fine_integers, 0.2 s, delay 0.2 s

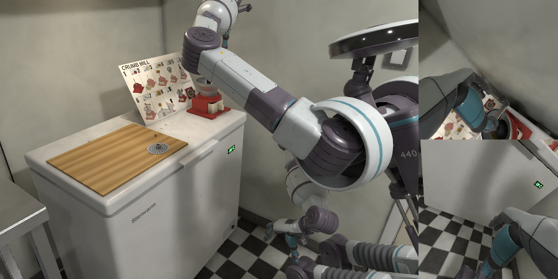R 249 131 521, 0 0 -100, 100 9 0, 119, tips 21 -14 152, 30 130 154, 6 130 155. L 915 -40 1170, 1 0 -100, -99 12 -1, 61, tips 21 -17 153, 34 -98 154, 9 -98 154. Base. Camera -236 824 1428, 72 -51 -47, -57 -82 1
24922,13083,52068,21244,23135,70,11900,2130,-1364,15189,2995,12963,15359,575,13029,15450,91482,-3990,116999,-20808,23401,-155,6091,2134,-1692,15316,3399,-9822,15433,859,-9824,15409,0,0,0

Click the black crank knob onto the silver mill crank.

24945,13133,52059,21241,23128,63,11900,2124,-1353,15192,2996,12954,15362,572,13023,15453,86037,3594,118319,-20842,23441,-101,6093,2141,-1749,15325,3404,-9851,15413,854,-9845,15402,15,-1,-3
